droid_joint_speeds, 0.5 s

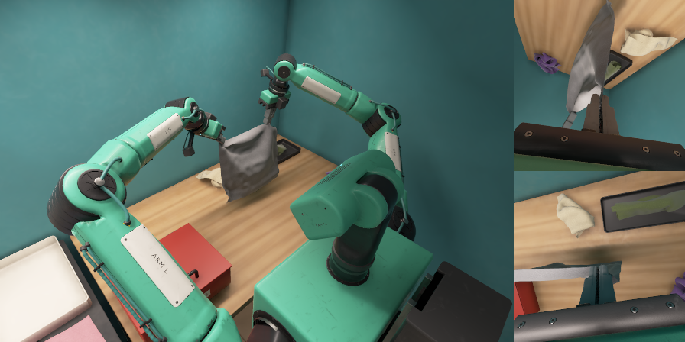R joints 119 55 -91 89 105 -99 36, 615 -353 318, 21 10 -97, 2 -99 -10, 2. L joints 127 12 -112 80 -32 46 -22, 618 -137 322, 11 -68 -73, 96 26 -9, 2. Torso joints 544. Base. Camera -63 374 841, 56 -56 -61, -69 -72 3

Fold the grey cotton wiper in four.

[-0.07, 0.10, -0.05, 0.16, 0.04, 0.03, 0.05, 0.97, 0.01, 0.03, -0.11, 0.23, -0.01, -0.23, 0.03, 0.98, -0.001, 0.000, 0.000, 0.000]
